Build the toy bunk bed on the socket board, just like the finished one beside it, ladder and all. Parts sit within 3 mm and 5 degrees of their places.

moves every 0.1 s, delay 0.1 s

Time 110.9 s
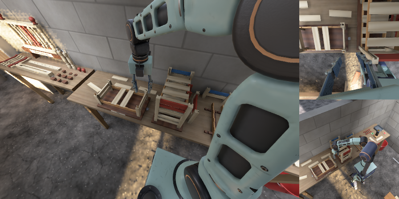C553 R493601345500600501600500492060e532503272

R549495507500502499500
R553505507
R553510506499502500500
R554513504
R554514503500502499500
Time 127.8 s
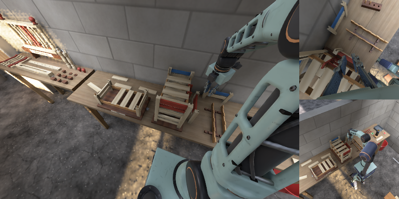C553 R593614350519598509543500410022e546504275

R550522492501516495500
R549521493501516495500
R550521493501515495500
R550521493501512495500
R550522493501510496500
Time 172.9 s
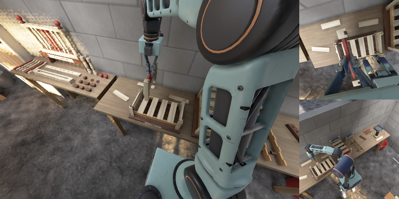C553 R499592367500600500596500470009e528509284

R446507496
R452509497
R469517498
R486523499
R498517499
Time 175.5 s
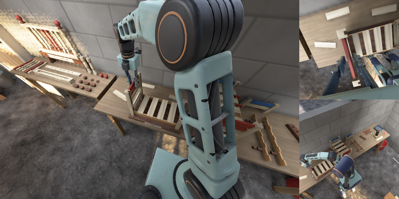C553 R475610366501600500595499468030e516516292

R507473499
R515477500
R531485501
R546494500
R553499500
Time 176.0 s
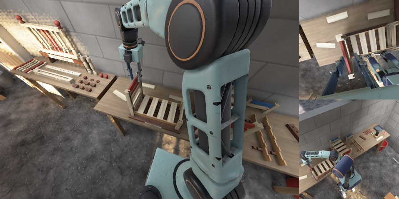C553 R482599366501600500595499468039e521512289

R555501500
R554503501
R556503500
R555502500
R555502500
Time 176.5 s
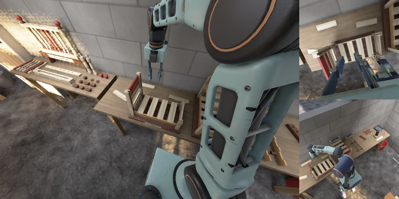C553 R511599366500600500595500468039e531507283

R555503501
R554503501501500499500
R555503500502501499500
R556502500503500499500
R554502501503500498500
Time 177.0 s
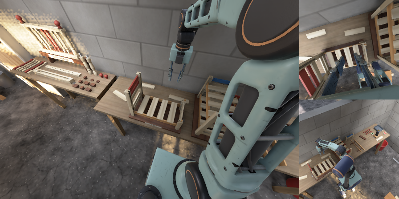C553 R541601366501600501595500467039e540506280

R554502501503500498500
R555503501504500498500
R556503500504500498500
R556503500504500498500
R555503501504500498500
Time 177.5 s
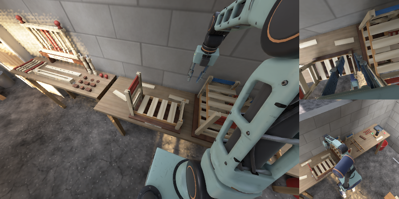C553 R571602366503600508595500468039e546506280

R555502501504500498500
R555502500504500498500
R555502500504500498500
R555502501504500498500
R556503501504500498500
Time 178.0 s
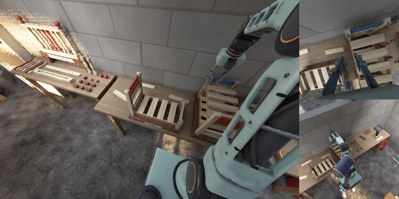C553 R600603366505599515595500468039e555508283

R555503501504500499500e520510511
R554502500504500499500
R555502500504500498500
R554503501504500498500
R555503501504500498500
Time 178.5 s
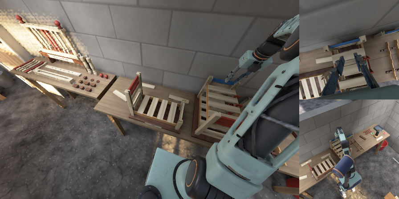C553 R631605366507597521595500468039e568514288

R554503501504500498500
R555503500504500498500
R553505500504500498500
R550510500504501498500
R541523501504501498500
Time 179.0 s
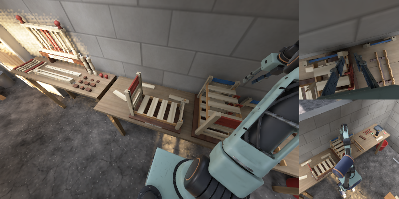C553 R660607366509596528595500468039e585526293

R531536501503500499500
R526546501502500499500
R523548501502500499500
R520544500502500499500
R517536500
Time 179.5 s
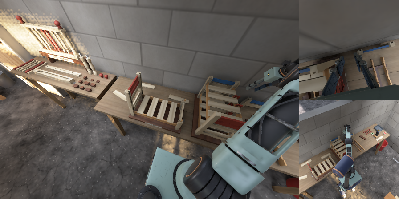C553 R678626366510594532595500468039e599541295

R510521500
hold
hold
hold
hold
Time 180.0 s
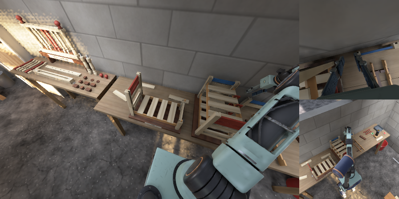C553 R682636366511594533595500468039e604548296

B500498500
B500493500
B500487500
B500481500
B500477500
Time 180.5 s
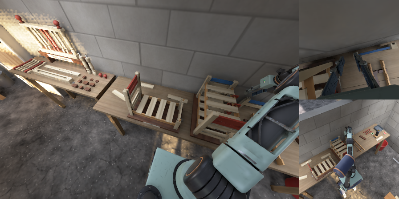C553 R682636366511594533595500468039e603548296

B500473501
B500470501
B500467500
B500464500
B500463501
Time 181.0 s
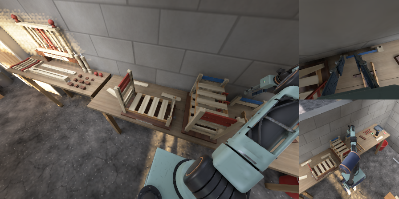C553 R682636366511594533595500468039e603548296

B500464501
B500465500
B500466500
B500467500
B500470501
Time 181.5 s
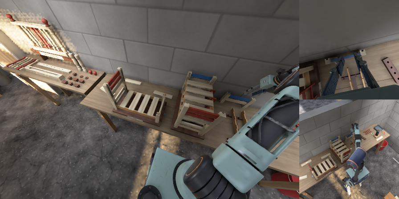C553 R682636366511594533595500468039e602548297

B500473501
B500477500
B500482500
B500488500
B500493500
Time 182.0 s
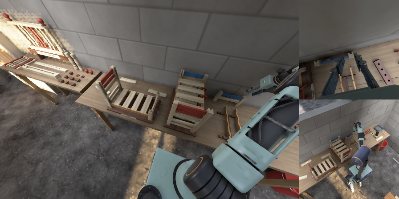C553 R682636366511594533595500468039e603548296

hold
hold
hold
hold
hold
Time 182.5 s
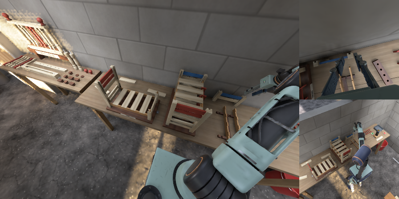C553 R682636366511594533595500468039e604548296

R502514503
R503527505500501500500
R502529505
R501519503
R500510501
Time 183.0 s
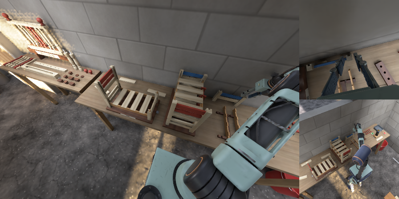C553 R683645367511594532594500467039e605553298

hold
hold
R500500499500500500462
hold
hold
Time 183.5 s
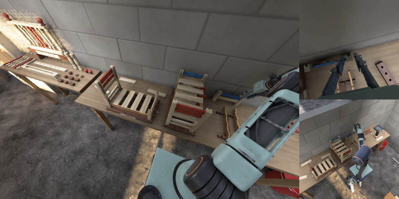C553 R683647367511594533594500467035e606554298

hold
hold
hold
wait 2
R500492500
R498482500
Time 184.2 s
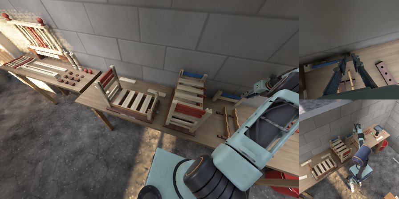C553 R683647367511594533594500467023e606554298

R491470501500498500500
R483463501500496500500
R477457501500494501500
R473453501499493501500
R471452501499492501500
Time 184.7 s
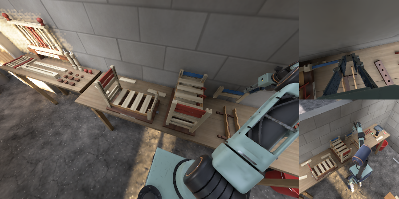C553 R677631368510594533596499472023e600543295

R470450502500492501500
R470451501500492501500
R471452501500492501500
R470451502500492501500
R470454501500492501500
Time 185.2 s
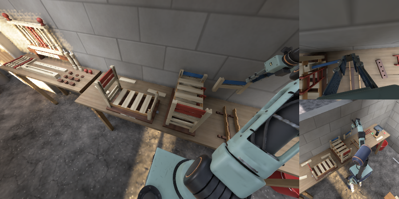C553 R661605369505594534599499487023e590528290

R466464501500491500500
R459475502500489500500
R451488502500487501500
R446496502500486501500
R444500503500485501500
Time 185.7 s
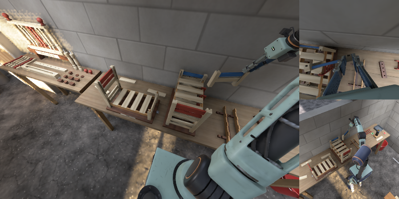C553 R641588370499594534600499506023e579517284

R443500503500485501500
R443500503500485501500
R444499502500485501500
R444500502499485501500
R444500502499485501500
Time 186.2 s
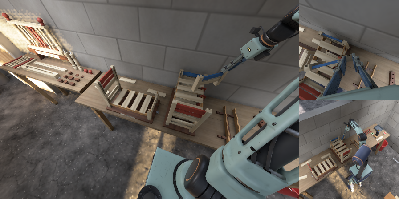C553 R610588371489594533594499533023e567509278

R443500503500485501500
R444499503500485501500
R443500503500485501500
R444501502500485501500
R444502502500485501500
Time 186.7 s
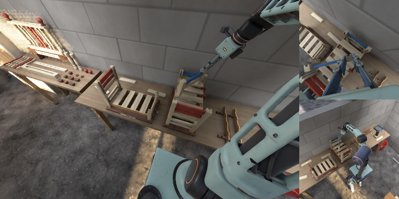C553 R579588373481594528581499558023e558505274

R444502502500485501500
R443503502499485501500
R445504502499485500500
R445509502500485500500
R446514502500486501500
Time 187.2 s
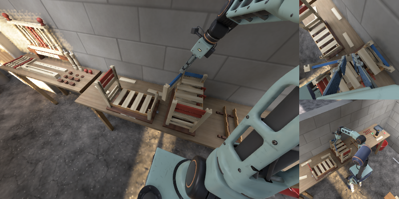C553 R549590374474594521562500579023e553504275

R448521502500486501500
R454526503500487501500
R461528502500489501500
R470526501500492501500
R483515500
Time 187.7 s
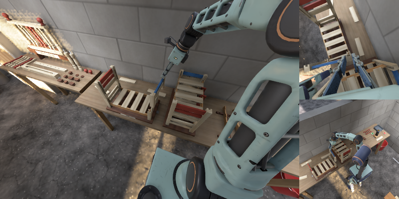C553 R522602376469594514540500591023e551507283

hold
R501499500500500500500
hold
R500500500
R497503499499498500500
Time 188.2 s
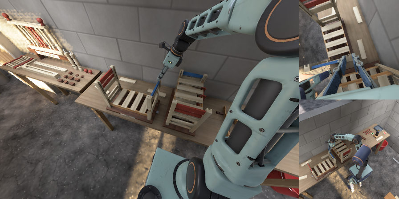C553 R518606376468594513537499593023e550508285

R495507499499496500500
R496512500499496500500
R498515499
R499514499
R499511499500500500500
